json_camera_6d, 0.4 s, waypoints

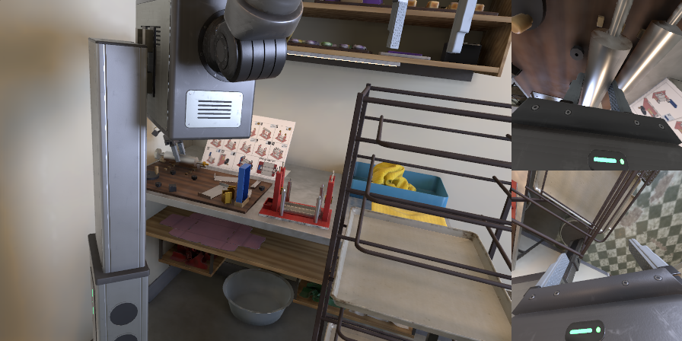R 268 -206 606, -10 94 31, 45 33 -83, 110. L -340 -58 1702, 22 95 21, 32 -28 91, 43. Base. Camera 1423, 10 -94 -32
{"right": {"position": [0.268, -0.206, 0.606], "rotation": [0.888, -0.057, 0.456, 0.449, 0.325, -0.832], "gripper": 0.110}, "left": {"position": [-0.340, -0.058, 1.702], "rotation": [-0.922, 0.136, 0.363, 0.316, -0.278, 0.907], "gripper": 0.043}, "base": [0.000, 0.000, 0.000]}

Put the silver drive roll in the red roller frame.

{"right": {"position": [0.268, -0.204, 0.604], "rotation": [0.888, -0.058, 0.456, 0.448, 0.329, -0.831], "gripper": 0.110}, "left": {"position": [-0.220, -0.106, 1.609], "rotation": [-0.923, 0.147, 0.356, 0.308, -0.275, 0.911], "gripper": 0.034}, "base": [0.000, 0.000, 0.000]}
